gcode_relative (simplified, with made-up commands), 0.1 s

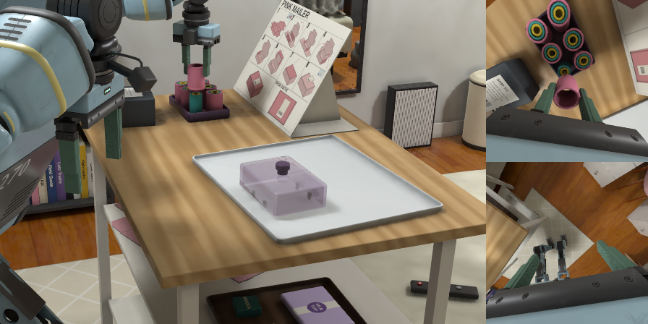R 360 -239 288, 0 0 -100, 0 -100 0, 110. L 165 736 136, 1 0 -100, 99 -11 1, 43. Base. Camera 805 -1110 698, -25 89 -38, 96 28 2

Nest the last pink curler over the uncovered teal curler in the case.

T2 G91 G1 X-3.3 Y4.4 Z-0.8 A0.0 B0.0 C0.0 S40.4
